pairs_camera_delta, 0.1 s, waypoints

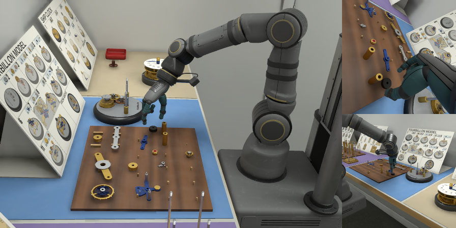R -54 14 1174, -6 88 48, -78 26 -57, 31, tips 13 9 104, 12 70 106, 5 37 62. Base. Camera 1477, 6 -88 -47

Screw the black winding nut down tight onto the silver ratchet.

position x=-1 y=+24 z=+14 rotation rx=+0.0 ry=+0.1 rz=+0.0 grip=-10 thumb thumb_x=+0 thumb_y=+7 thumb_z=+0 index index_x=+0 index_y=-7 index_z=+0 middle middle_x=+0 middle_y=+0 middle_z=+0 | base forward=-1 left=+0 turn_left=+0.0
